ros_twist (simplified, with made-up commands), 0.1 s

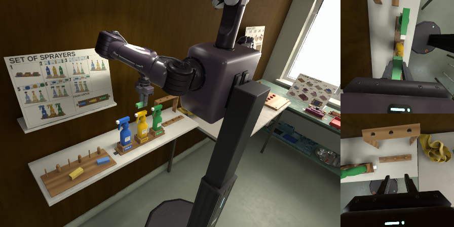R 414 -300 1052, 18 0 -98, -1 -100 0, 40. L 443 52 1083, 0 1 -100, -100 -1 0, 24. Base. Camera -351 731 1691, 55 -65 -53, -70 -70 13

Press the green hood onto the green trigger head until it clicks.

right_twist: {linear: {x: 0.000, y: 0.000, z: 0.000}, angular: {x: 0.00, y: 0.00, z: 0.00}}
right_gripper: {position: 0.040}
left_twist: {linear: {x: 0.008, y: -0.234, z: -0.023}, angular: {x: 0.00, y: 0.00, z: 0.00}}
left_gripper: {position: 0.000}
cmd_vel: {linear: {x: 0.000, y: 0.000}, angular: {z: 0.00}}
